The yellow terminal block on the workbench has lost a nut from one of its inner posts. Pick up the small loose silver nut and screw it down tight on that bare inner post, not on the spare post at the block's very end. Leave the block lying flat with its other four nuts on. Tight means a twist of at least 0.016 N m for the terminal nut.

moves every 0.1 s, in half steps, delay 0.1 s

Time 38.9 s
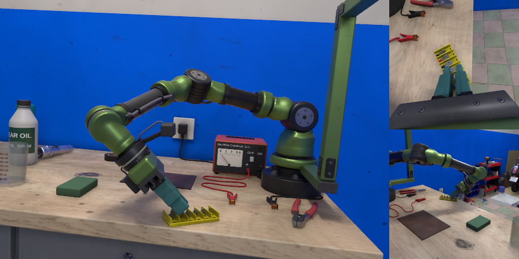C506 R499559402570571513518500402012e501496456

R496498505500402500495
R496498502500434500500
hold
R501500502500496500500
hold
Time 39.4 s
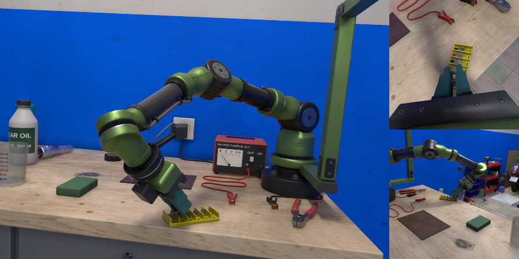C506 R499559403548571552574500433011e510492435

R500500500
hold
R500502500500510500497e490508512
R502502499500522500500e486512521
R502502499500534500500e480512531
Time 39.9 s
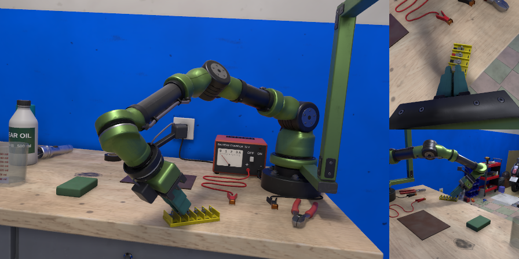C506 R499559403550571550571500429007e509493436

R503502496500544500500
R503502496500550500500
R503502496500552500500
R503502496500552500500
R503502496500550500500
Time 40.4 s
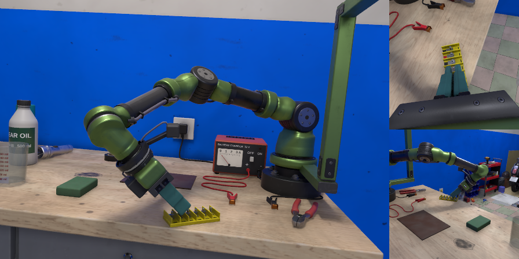C506 R499559402566571524535500406007e503495448

R501502497500540500500e483512558
R499502498500530500505
R499500498500518500500
R500500500
hold
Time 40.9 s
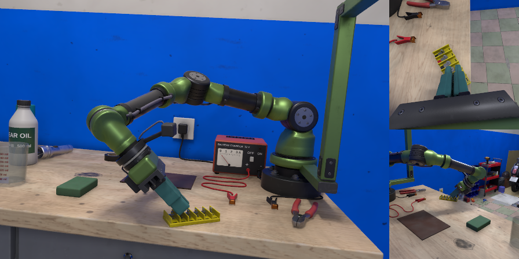C506 R499559401570571504507500400007e500497461

hold
R500498500
hold
hold
hold
R499502503500458500500
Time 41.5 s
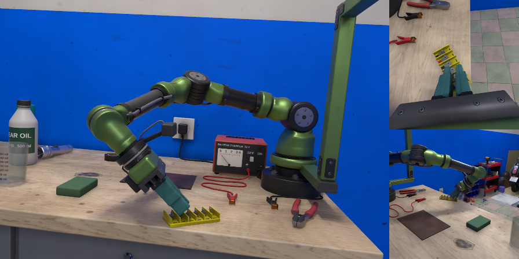C506 R499559401570571505507500400012e500497462

R498502505500418500500
R500500504500404500500
R497498504500410500495
R498498501502442499500
R498498501500478500500
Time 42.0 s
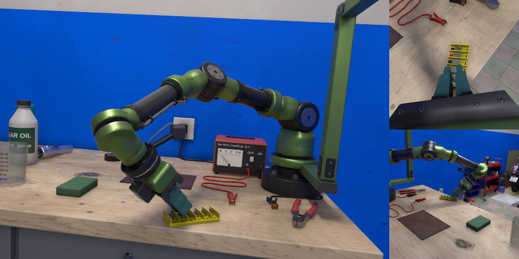C506 R499559402551571548569500427010e508494439

R499502503
R501502502500502500500
R502504499500510500500
R502504499500522500500
R502504499500534500500e478516536
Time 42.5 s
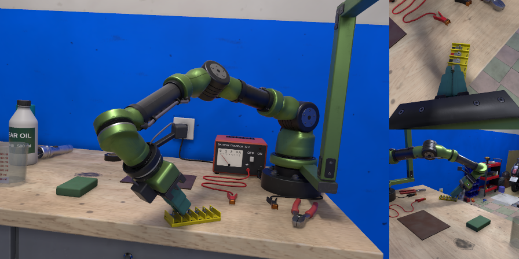C506 R499559402551571548568500427005e509493437

R504504498500544500500
R503504496500550500500
R503502496499550498500
R503502496499550498500
R503502496500550500500
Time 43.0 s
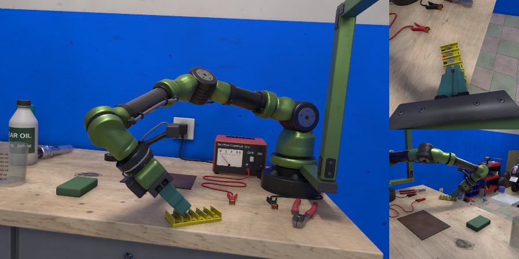C506 R500559402567571523533500406005e503496449

R501502497500540500500
R499502498500530500507e489510544
hold
R500502500500506500500
hold
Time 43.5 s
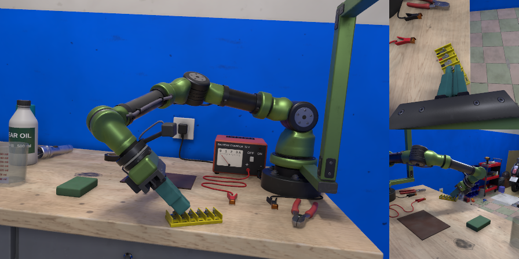C506 R500559401571570505507500400005e500498461

hold
hold
hold
hold
hold
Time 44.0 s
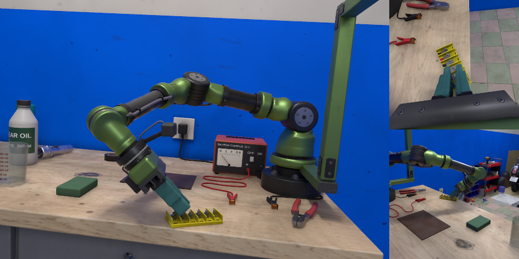C506 R500559401571570504506500400012e500498462

hold
R501500497500496500500
R503500494500492500500
R504502495501486502500
R504504500501482502495
R504504500500486500500
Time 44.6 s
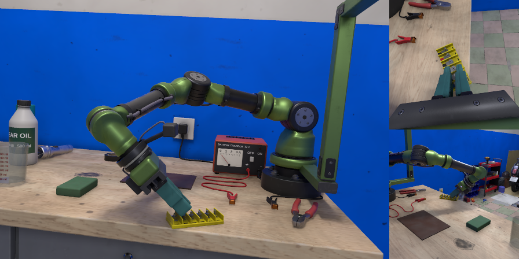C506 R500559400570571509512500401012e500497459

hold
R501504502
R501504502500500500497
R501506502
R500508500500502500500
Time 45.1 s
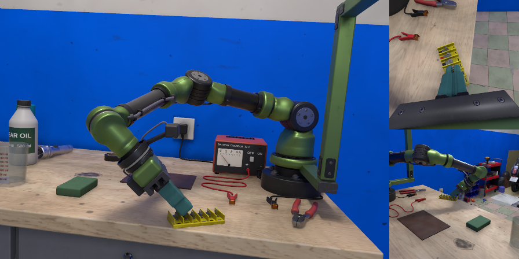C506 R501559400570571513518500402003e501497456

R500508500500510500503
R500510500500518500500
R500510500501520502500
R500510500501518502500
R500510500501514502500
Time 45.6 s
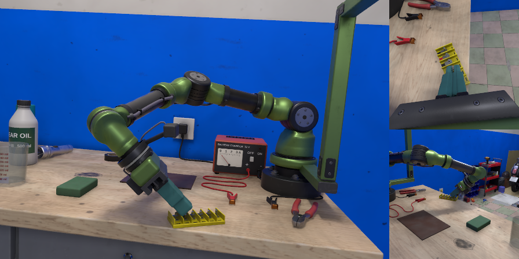C506 R501559400571570506508500400004e500497460

R498510501501510502500
R499508503
R499506503499502503508
hold
R500504500
